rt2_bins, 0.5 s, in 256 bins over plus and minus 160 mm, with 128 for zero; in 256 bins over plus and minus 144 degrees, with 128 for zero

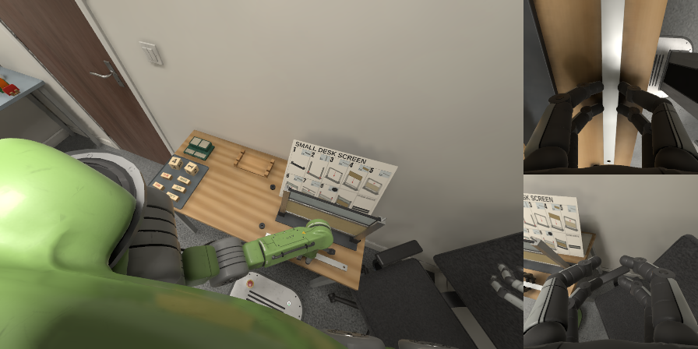R 386 -521 1102, 74 20 -64, 26 -97 -1, 25, tips 19 -21 146, 18 21 146, -18 20 147, -18 -21 146. L 330 -71 763, 0 0 -100, -100 -2 0, 18, tips 18 16 145, 18 -17 145, -18 -17 145, -18 16 145. Base. Camera 95 25 1656, 49 21 -85, 40 -92 0

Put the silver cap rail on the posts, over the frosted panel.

0 128 128 128 128 128 128 203 128 128 128 128 128 128 128 128 128 128 128 128 128 127 172 128 128 128 249 128 128 128 128 128 128 128 128 128 128 128 128 128 128 128
